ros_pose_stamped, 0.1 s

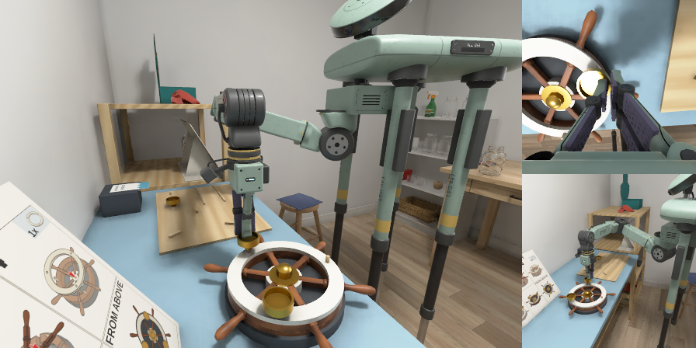R 549 314 894, 0 0 -100, 19 -98 0, 4. Base. Camera 577 770 1144, -12 -95 -28, -99 13 0
pose: {position: {x: 0.5493, y: 0.3145, z: 0.8944}, orientation: {x: -0.996, y: -0.094, z: 0.001, w: 0.000}}
gripper: {position: 0.0035}
base: {forward: 0.0000, left: 0.0000, turn_left: 0.000}

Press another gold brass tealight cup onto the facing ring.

pose: {position: {x: 0.5492, y: 0.3146, z: 0.8938}, orientation: {x: -0.996, y: -0.094, z: 0.001, w: 0.000}}
gripper: {position: 0.0000}
base: {forward: -0.0001, left: 0.0000, turn_left: 0.000}
